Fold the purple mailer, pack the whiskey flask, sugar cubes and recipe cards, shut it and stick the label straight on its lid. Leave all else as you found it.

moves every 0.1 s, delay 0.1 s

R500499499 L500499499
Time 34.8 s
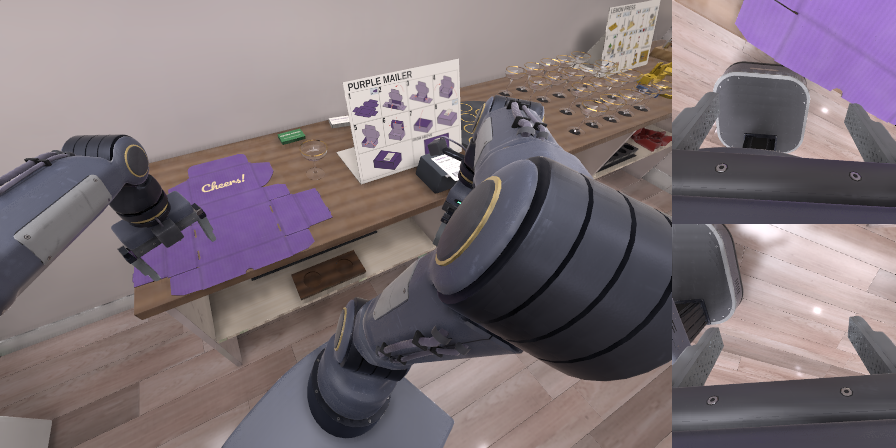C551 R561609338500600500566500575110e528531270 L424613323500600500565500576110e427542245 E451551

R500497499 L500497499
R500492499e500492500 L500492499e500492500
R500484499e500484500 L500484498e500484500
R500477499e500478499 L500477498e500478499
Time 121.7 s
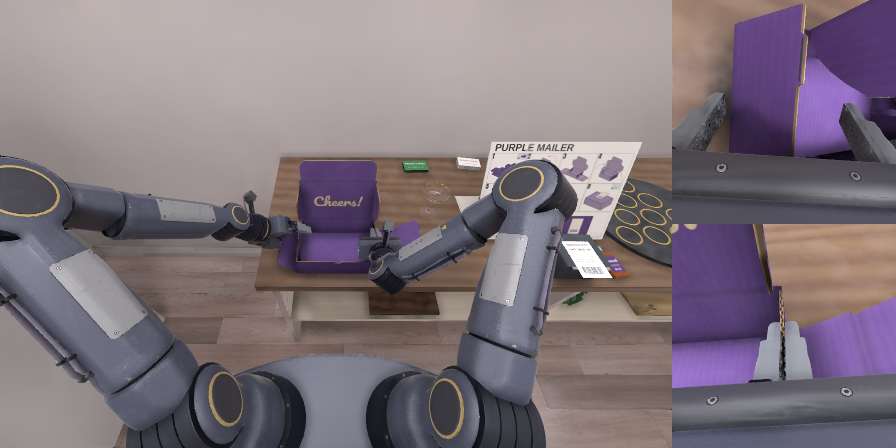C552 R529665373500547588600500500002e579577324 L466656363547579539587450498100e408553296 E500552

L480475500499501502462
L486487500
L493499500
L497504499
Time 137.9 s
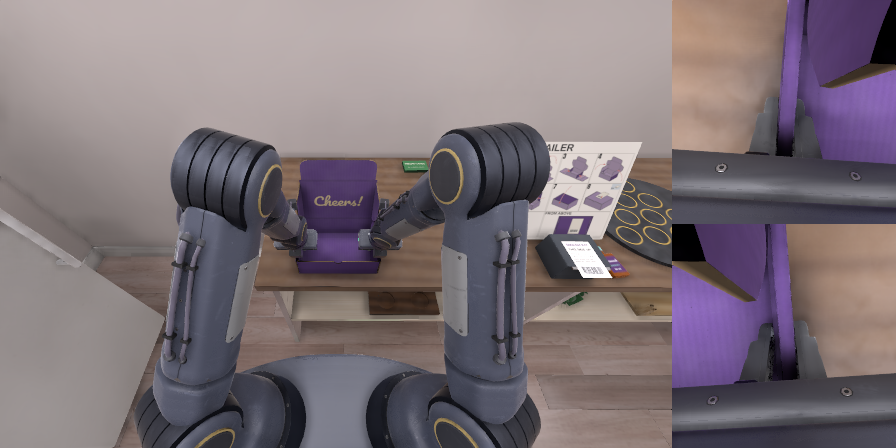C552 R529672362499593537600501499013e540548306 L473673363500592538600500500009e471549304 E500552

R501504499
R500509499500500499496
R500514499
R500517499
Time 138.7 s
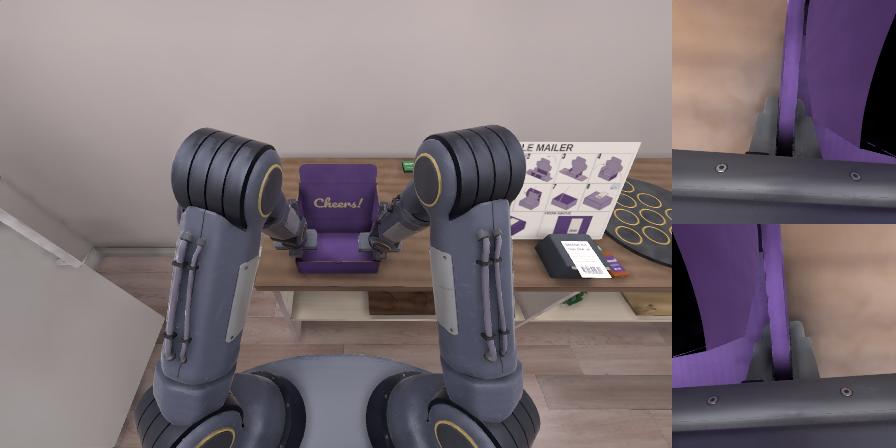C552 R529675362500593537600500499010e536550308 L473673363500592538600500500009e471549305 E500552

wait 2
R500503500500500500523 L500503499499501500523
R500500500 L500501499
hold
R499497499 L499497497
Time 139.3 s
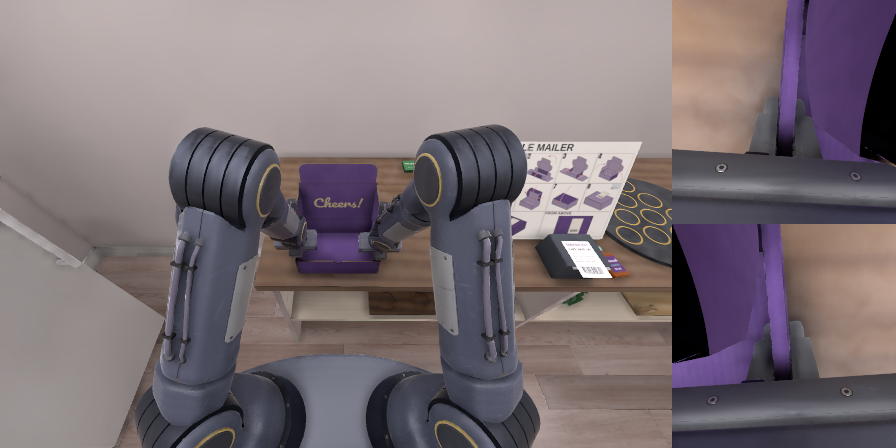C552 R529675362501593537600500499019e536549307 L473673363500593538600500499022e471549304 E500552

R499484493 L499479490500500500500
R500470488 L499461481
R500462484 L496453475
R500463484 L490457473500500500509
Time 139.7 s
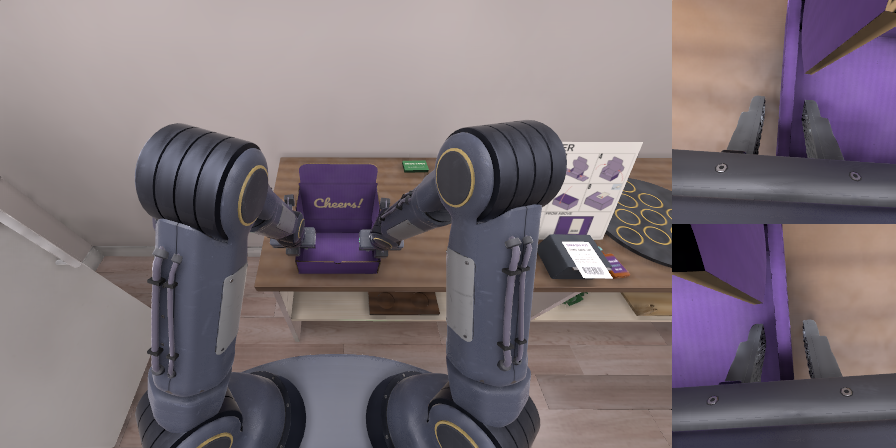C552 R529665358500593538600500499033e543543299 L472661356501593538600500499032e468540292 E500552

R501465483 L480467472
R504468481500500500513 L471476470500499501508
R509470475 L463482466
R514475470500500500526 L459486464500500500509
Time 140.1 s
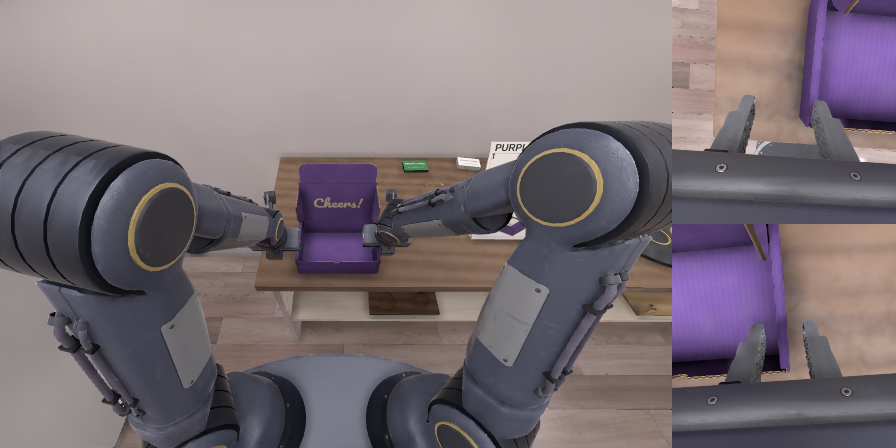C552 R531651350500593538600500499033e555535286 L461649344500592538600500500049e457532275 E500552

R518478466 L456487464500500500500
R519480465499500500540 L457488465500499500509e453495458
R515485472 L468491472e460499466
R510490481 L478495482e471502476
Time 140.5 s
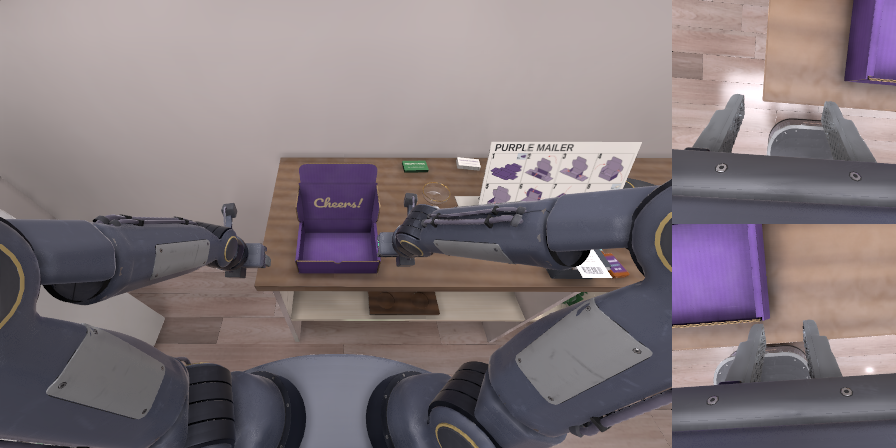C552 R538643337500593537600500500039e567532270 L445645331501592538600499500068e438530260 E500552

R507493487 L484496488e481502482
R507494488 L485496489e487502482
R507494488 L486496488
R507494487 L485496487499500501509
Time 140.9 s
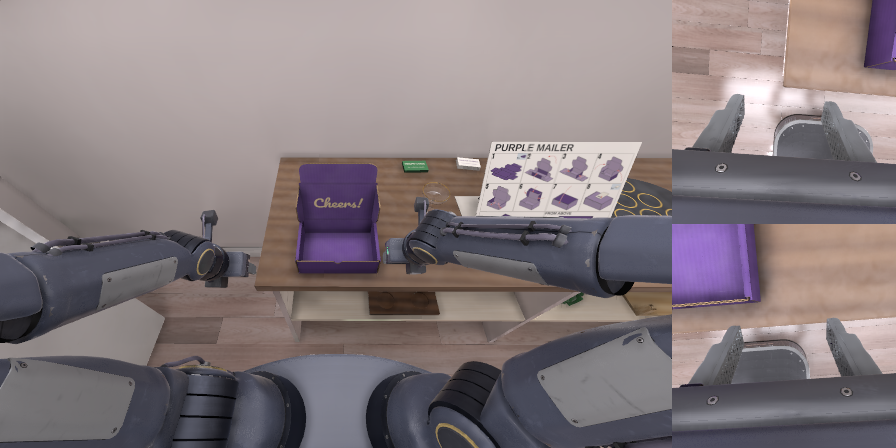C552 R541641332500593537600500500073e572532263 L439643326501592538600499500068e432531252 E500552

R504495491 L482494484
R502498496500499500500 L477493481
L474492479e522499476
L478493481500499500500e520500481
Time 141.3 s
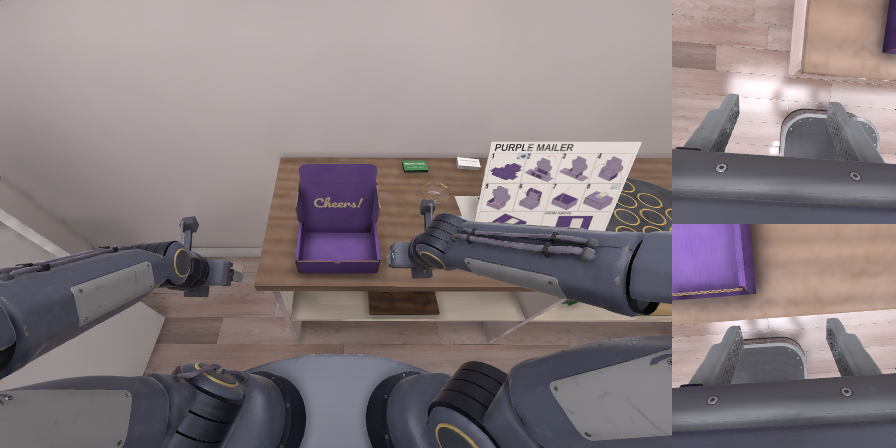C552 R542640330500593537600500501073e575533260 L430641319500593537600500500077e438530243 E500552

L488496490e511500491
hold
hold
hold
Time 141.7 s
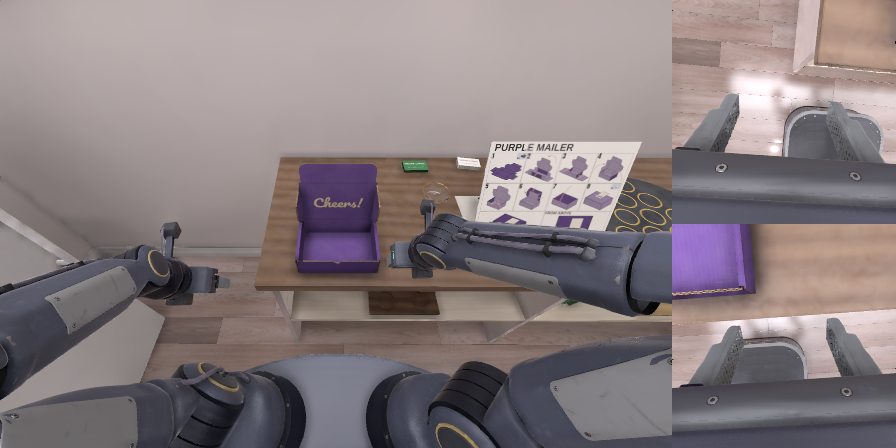C552 R542640330500593537600500500073e575533260 L427640317500593537600500500077e441530241 E500552

B500498497
B502494488
B503487474
R501500500 B505479459
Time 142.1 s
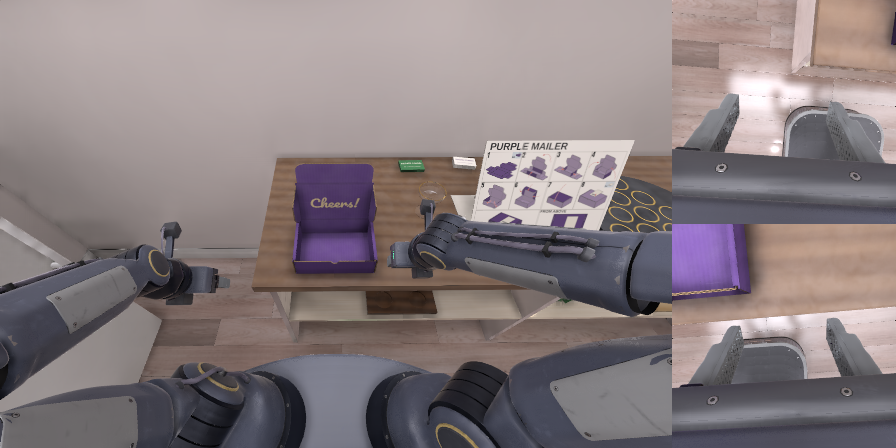C552 R542639330500593537600500500073e575533260 L427640317500593537600500500077e441530241 E500552

B506472446
L502499499 B507466436
B507462427
B507460423
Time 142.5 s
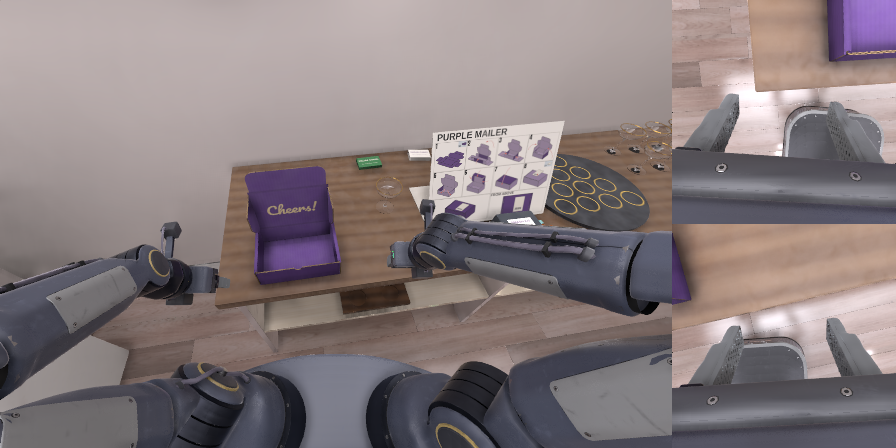C552 R542639330500593537600500500073e575533260 L427640317500593537600500500077e441530241 E500552

B507461424
B507461424
B507465432
B507469439
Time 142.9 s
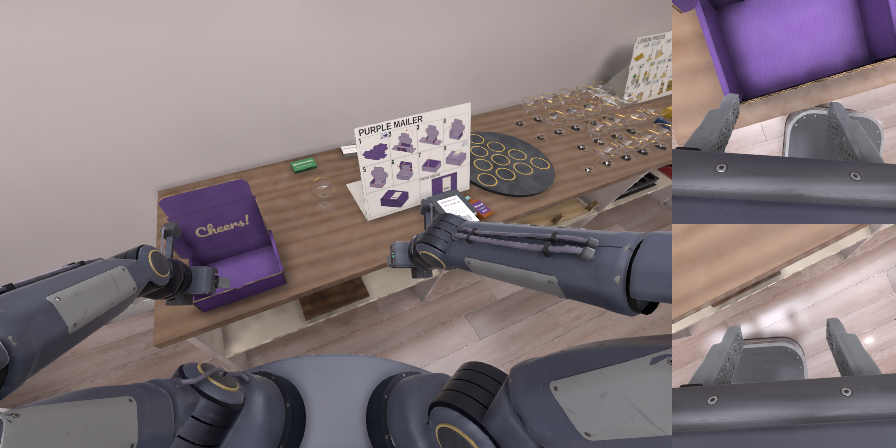C552 R542640330500593537600500500073e574533260 L427640317500593537600500500077e440530241 E500552

B505476452
B504482464
B502490480
B502496490
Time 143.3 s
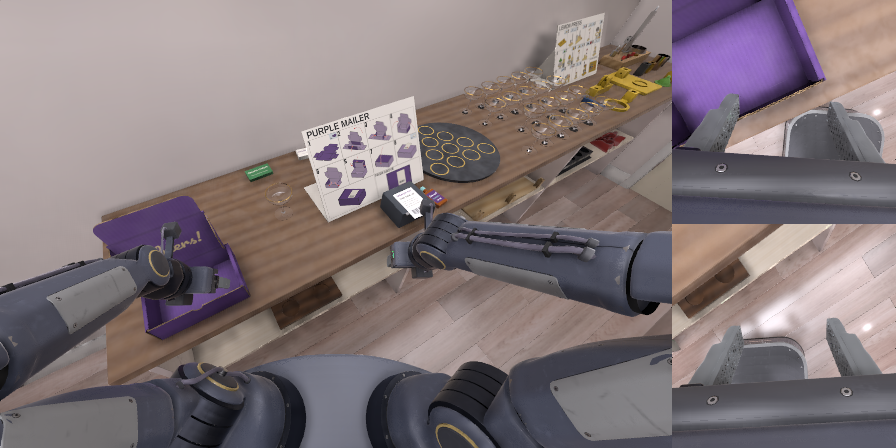C552 R542640330499593537600500501073e574533260 L427640317499593537600500501077e440530241 E500552

B506497487
B513493475
B520489460
B525485446
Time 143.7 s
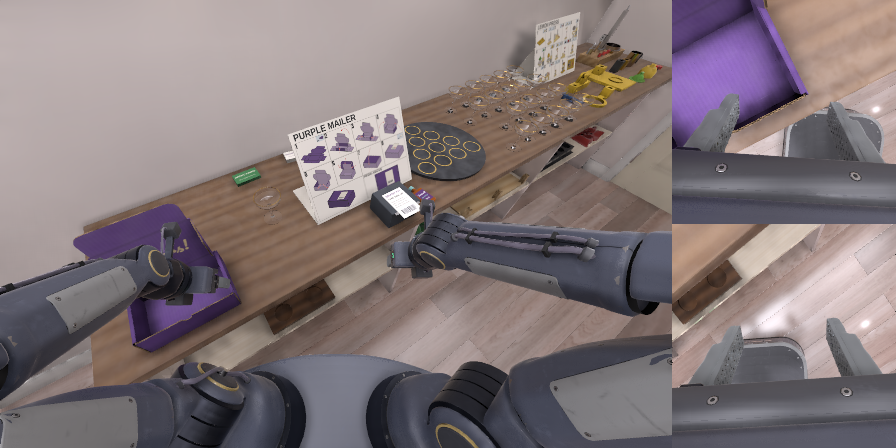C552 R542639330500593537600500500073e575533261 L427640317500593537600500500077e441530242 E500552

B530482436
B533479428
B534478425
B535477422
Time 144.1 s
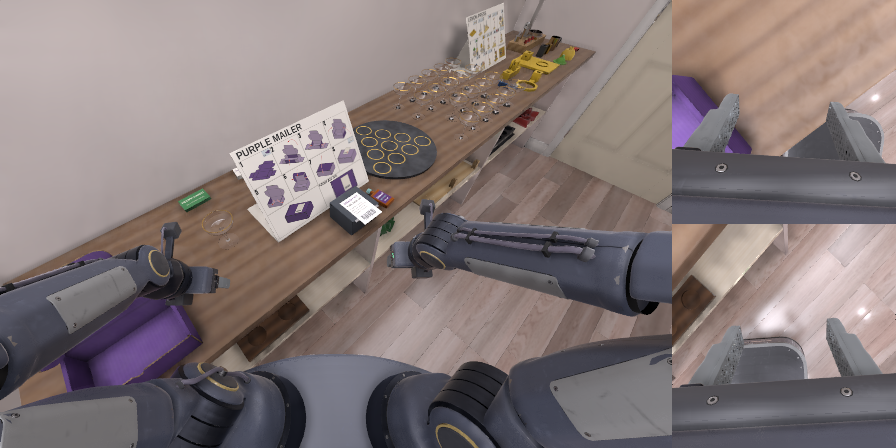C552 R542639330500593537600500500073e575533260 L427640317500593537600500500077e441530241 E500552

B534479426
B531481432
L500499498501500500500 B527483440
L500499498 B523486451
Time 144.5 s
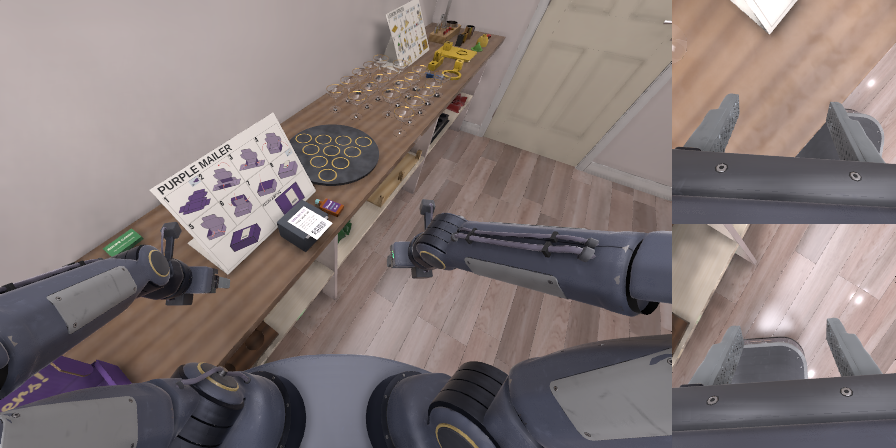C552 R542640330500593537600500500073e574533260 L427640317500593537600500500077e441530240 E500552

B517490464
B510495480
hold
hold
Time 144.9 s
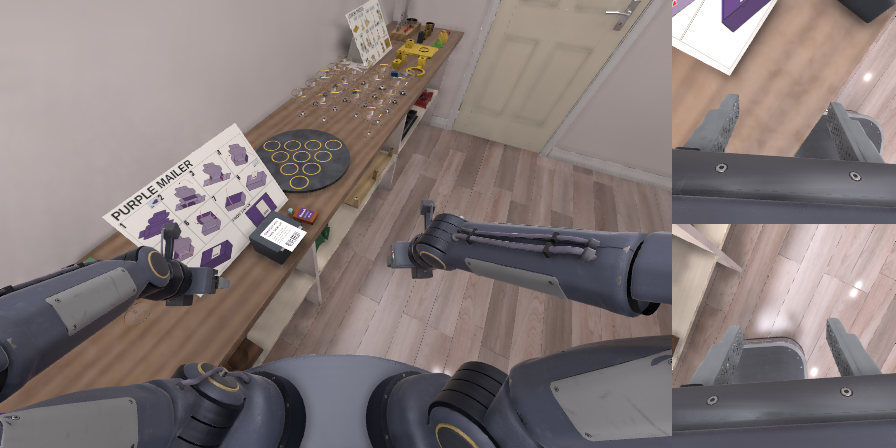C552 R542640330500593537600500500073e574533259 L427640316500593538600500501077e441530240 E500552

hold
hold
hold
hold
